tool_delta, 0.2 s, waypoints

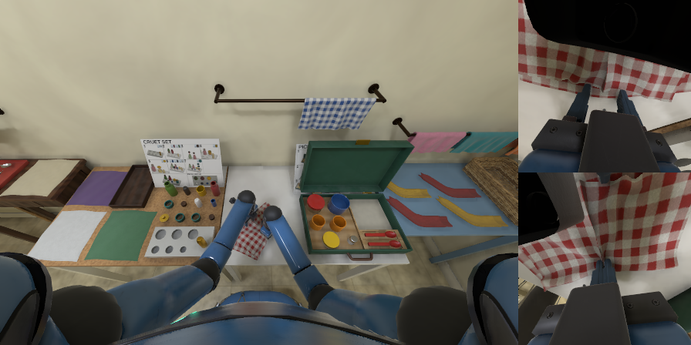R 52 871 298, -1 100 0, 64 1 77, 2. L -53 873 373, 0 100 0, -64 0 -77, 51. Base. Head 0 50. Camera 887, 0 78 62, 100 0 0

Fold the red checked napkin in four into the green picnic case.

R500500500499500500498 L500500501500500500503 B500500500 E499500
